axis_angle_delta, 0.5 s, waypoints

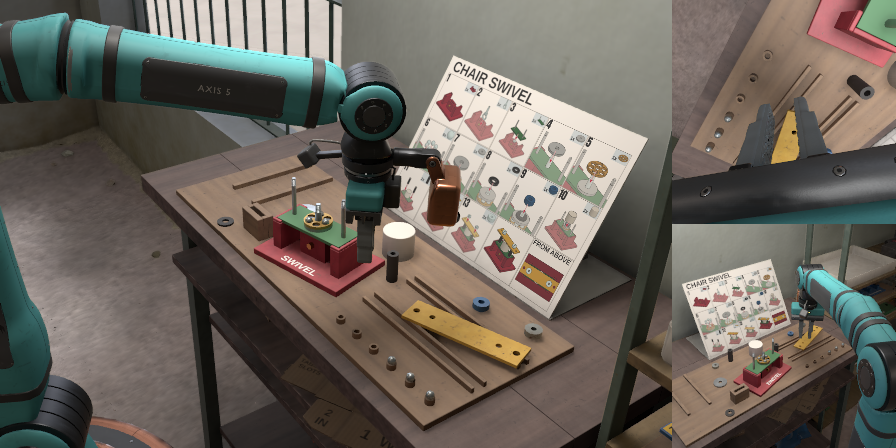R 466 -305 135, 1 1 -100, 76 65 1, 21. Camera -212 -989 757, 57 63 -52, 74 -67 0

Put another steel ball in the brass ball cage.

position: -4.3 -11.0 -7.2; rotation: -0.02 0.00 1.00 26.5; gripper: 2.4
